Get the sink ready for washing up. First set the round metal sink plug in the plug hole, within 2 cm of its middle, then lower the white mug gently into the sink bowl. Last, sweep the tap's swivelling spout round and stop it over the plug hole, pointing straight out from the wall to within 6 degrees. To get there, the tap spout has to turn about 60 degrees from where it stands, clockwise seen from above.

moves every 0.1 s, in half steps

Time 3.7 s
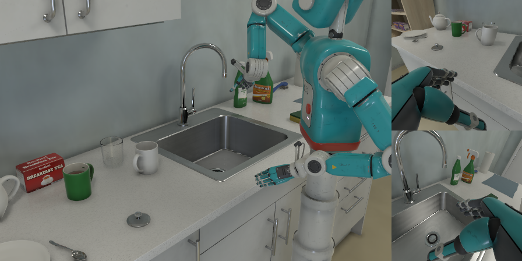C524 R540610592442575531547499588063t510492581i514569582m503570583r492570580l481569568e560543589 L559651508478564573595499530064t510508581i514431582m503430583r492430580l481431568e628613463

R502546501e496546499 L502544501e499544504
R501544498e496546501 L502544501e499544504
R501544498e496544499 L502542499e499542502
R502544499501500498500e496544499 L502542499e499542502
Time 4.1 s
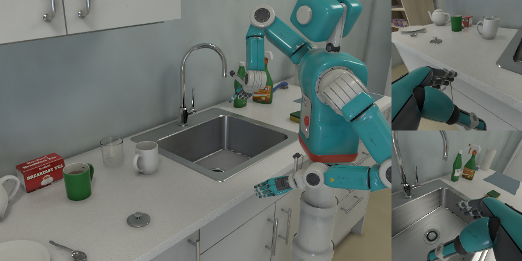C524 R539620592443576532547499588063t510492581i514569582m503570583r492570580l481569568e559552589 L559660508478564573595499530064t510508581i514431582m503430583r492430580l481431568e628622463

R502546499e496544499 L502542499e499544502
R502548501e498546501 L502544499e501544504
R502546501498500499500e498546501 L502544501e501544504
R502542499e498544501 L502542501e499542504
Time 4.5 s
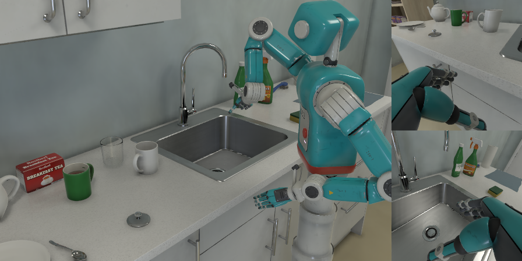C524 R539630592444576531547498588063t510492581i514569582m503570583r492570580l481569568e559562589 L559670508478564573595499530064t510508581i514431582m503430583r492430580l481431568e628631464

R501538498501500498500e498540499 L502538501e499540502
R500534500e502538501 L502532499e502538501
R502528501e506530502 L502524499e504534501
R502520499e504522501 L502518499e503524503
